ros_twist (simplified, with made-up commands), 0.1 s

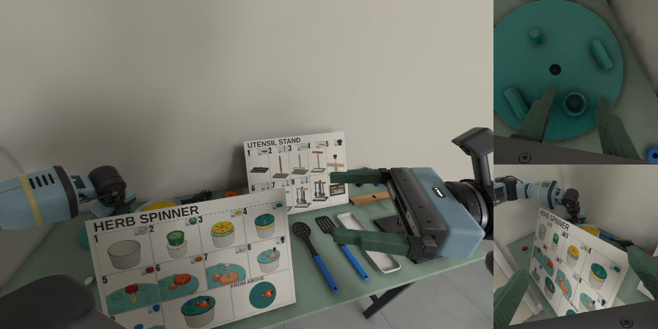R 426 -34 347, -2 96 -28, 100 3 5, 110. L 409 611 40, 4 37 -93, 99 -11 -1, 45. Base. Head 21 34. Camera 198 33 545, 77 30 -56, 36 -93 0

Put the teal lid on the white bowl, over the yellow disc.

right_twist: {linear: {x: 0.000, y: 0.000, z: 0.000}, angular: {x: 0.00, y: 0.00, z: 0.00}}
right_gripper: {position: 0.110}
left_twist: {linear: {x: 0.002, y: -0.001, z: -0.048}, angular: {x: 0.00, y: 0.00, z: 0.00}}
left_gripper: {position: 0.045}
cmd_vel: {linear: {x: 0.000, y: 0.000}, angular: {z: 0.00}}
head: {pan: 0.00, tilt: 0.00}
